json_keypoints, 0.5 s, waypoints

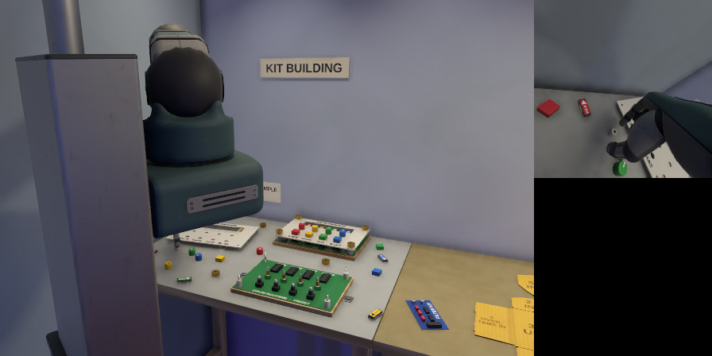R 256 536 41, 0 0 -100, 37 93 0, 22, tips 15 21 124, 15 73 126, 6 44 74. Base. Camera -223 -601 550, 56 79 -26, 81 -59 -1
{"arm": {"points": [255.5, 535.5, 161.5, 247.9, 516.4, 41.5, 263.2, 555.1, 41.5], "thumb": [15.4, 21.5, 124.2], "index": [14.9, 72.5, 125.6], "middle": [6.5, 43.7, 73.8]}, "base": [0.0, 0.0, 0.000]}

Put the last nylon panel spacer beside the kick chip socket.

{"arm": {"points": [259.2, 546.8, 143.7, 253.8, 532.8, 23.8, 264.7, 559.8, 23.7], "thumb": [14.5, 28.9, 124.3], "index": [15.5, 61.2, 125.8], "middle": [6.4, 43.3, 73.4]}}
